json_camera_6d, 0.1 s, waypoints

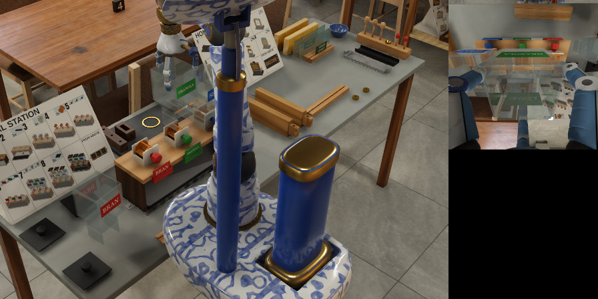R -151 -225 1791, 1 79 62, -96 19 -22, 107, tips 0 -64 147, 55 31 147, -49 28 147. Base. Camera 1342, 1 -79 -62
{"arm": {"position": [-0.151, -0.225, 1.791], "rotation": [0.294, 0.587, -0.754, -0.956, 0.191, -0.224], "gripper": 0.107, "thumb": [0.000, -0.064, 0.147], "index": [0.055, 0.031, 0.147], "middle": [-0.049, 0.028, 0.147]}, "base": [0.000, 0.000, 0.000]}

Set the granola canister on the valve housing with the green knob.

{"arm": {"position": [-0.153, -0.220, 1.799], "rotation": [0.296, 0.587, -0.753, -0.955, 0.188, -0.228], "gripper": 0.092, "thumb": [0.001, -0.037, 0.146], "index": [0.023, 0.004, 0.142], "middle": [-0.027, 0.011, 0.143]}, "base": [0.000, 0.000, 0.000]}
